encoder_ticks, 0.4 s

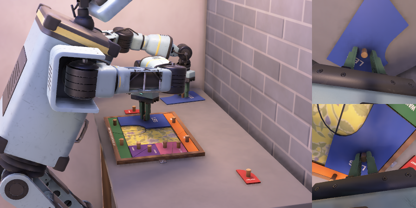R joints 108 -12 -97 83 82 -84 -120, 374 155 34, 0 0 -100, -60 80 0, 15. L joints 114 37 -107 45 -78 75 35, 646 422 24, 0 0 -100, -47 88 0, 34. Torso joints 400. Base. Camera -120 -1531 696, 29 90 -33, 95 -31 0
3278,1906,946,2992,2980,1089,681,15,3345,2470,831,2564,1156,2899,2449,34,400,0,0,2048

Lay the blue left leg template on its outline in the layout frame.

3275,1901,944,2981,2978,1091,675,0,3343,2468,832,2561,1157,2897,2447,34,400,0,0,2048
